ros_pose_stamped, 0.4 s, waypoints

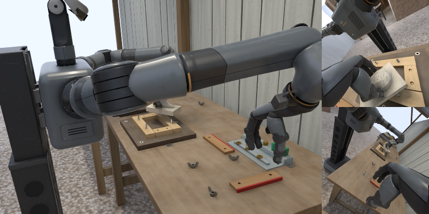R 421 -538 239, 0 0 -100, 0 100 0, 54, tips 17 12 124, 27 82 125, 6 82 125, -13 40 66. L 455 216 129, 1 -1 -100, 79 61 0, 42, tips 16 -13 124, 26 -73 125, 6 -70 125, -14 -43 57. Base. Camera 23 -981 542, 32 89 -32, 93 -36 -6
right_pose: {position: {x: 0.4214, y: -0.5382, z: 0.2393}, orientation: {x: 0.002, y: -1.000, z: -0.001, w: 0.002}}
right_gripper: {position: 0.0539}
right_thumb: {thumb_x: 0.0170, thumb_y: 0.0117, thumb_z: 0.1237}
right_index: {index_x: 0.0268, index_y: 0.0821, index_z: 0.1249}
right_middle: {middle_x: 0.0056, middle_y: 0.0820, middle_z: 0.1247}
right_ring: {ring_x: -0.0131, ring_y: 0.0401, ring_z: 0.0664}
left_pose: {position: {x: 0.4546, y: 0.2162, z: 0.1286}, orientation: {x: 0.439, y: 0.898, z: -0.004, w: 0.005}}
left_gripper: {position: 0.0416}
left_thumb: {thumb_x: 0.0157, thumb_y: -0.0135, thumb_z: 0.1237}
left_index: {index_x: 0.0259, index_y: -0.0734, index_z: 0.1247}
left_middle: {middle_x: 0.0056, middle_y: -0.0697, middle_z: 0.1250}
left_ring: {ring_x: -0.0136, ring_y: -0.0429, ring_z: 0.0567}
base: {forward: 0.0000, left: 0.0000, turn_left: 0.000}

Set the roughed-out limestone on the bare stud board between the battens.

right_pose: {position: {x: 0.4206, y: -0.5385, z: 0.2394}, orientation: {x: 0.002, y: -1.000, z: -0.001, w: 0.001}}
right_thumb: {thumb_x: 0.0169, thumb_y: 0.0118, thumb_z: 0.1237}
right_index: {index_x: 0.0268, index_y: 0.0823, index_z: 0.1249}
right_middle: {middle_x: 0.0056, middle_y: 0.0823, middle_z: 0.1247}
right_ring: {ring_x: -0.0134, ring_y: 0.0408, ring_z: 0.0658}
left_pose: {position: {x: 0.4214, y: 0.2102, z: 0.1313}, orientation: {x: 0.627, y: 0.779, z: -0.003, w: 0.004}}
left_gripper: {position: 0.0266}
left_thumb: {thumb_x: 0.0230, thumb_y: -0.0694, thumb_z: 0.0998}
left_index: {index_x: 0.0230, index_y: -0.0418, index_z: 0.1136}
left_middle: {middle_x: 0.0056, middle_y: -0.0412, middle_z: 0.1103}
left_ring: {ring_x: -0.0134, ring_y: -0.0425, ring_z: 0.0567}
base: {forward: 0.0001, left: 0.0000, turn_left: 0.000}
